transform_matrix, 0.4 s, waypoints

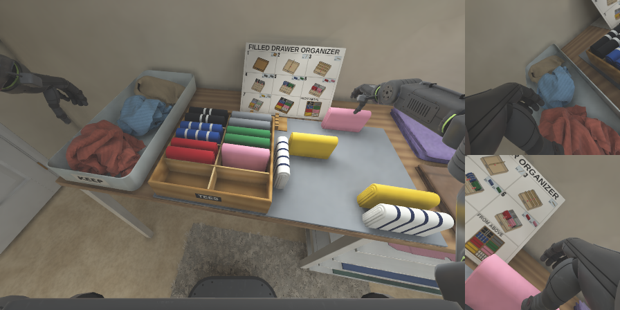R 728 -484 141, 31 -5 -95, 94 -15 31, 62, tips 12 2 105, 18 76 105, 3 77 105, -11 77 102, -23 76 91. L 519 421 261, 0 0 -100, -100 0 0, 63, tips 13 -1 104, 17 -77 105, 3 -77 105, -11 -77 102, -22 -76 91. Base. Head 0 50. Camera 130 0 546, 64 0 -77, 0 -100 0
right matrix: 0.153 0.940 0.305 0.728 0.988 -0.145 -0.048 -0.484 0.000 0.309 -0.951 0.141; gripper: 0.062; thumb: 0.012 0.002 0.105; index: 0.018 0.076 0.105; middle: 0.003 0.077 0.105; ring: -0.011 0.077 0.102; little: -0.023 0.076 0.091
left matrix: 0.000 -1.000 0.001 0.519 -1.000 0.000 0.003 0.421 -0.003 -0.001 -1.000 0.261; gripper: 0.063; thumb: 0.013 -0.001 0.104; index: 0.017 -0.077 0.105; middle: 0.003 -0.077 0.105; ring: -0.011 -0.077 0.102; little: -0.022 -0.076 0.091
base: 0.000 0.000 0.000
head: 0.001 0.879

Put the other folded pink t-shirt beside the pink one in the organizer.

right matrix: 0.153 0.940 0.305 0.729 0.988 -0.145 -0.048 -0.484 -0.001 0.309 -0.951 0.105; gripper: 0.047; thumb: 0.013 0.008 0.105; index: 0.018 0.065 0.105; middle: 0.003 0.068 0.105; ring: -0.011 0.068 0.102; little: -0.024 0.071 0.092
left matrix: 0.000 -1.000 0.001 0.519 -1.000 0.000 0.002 0.422 -0.002 -0.001 -1.000 0.261; index: 0.018 -0.077 0.105; ring: -0.011 -0.078 0.102; little: -0.023 -0.079 0.090
head: 0.005 0.882
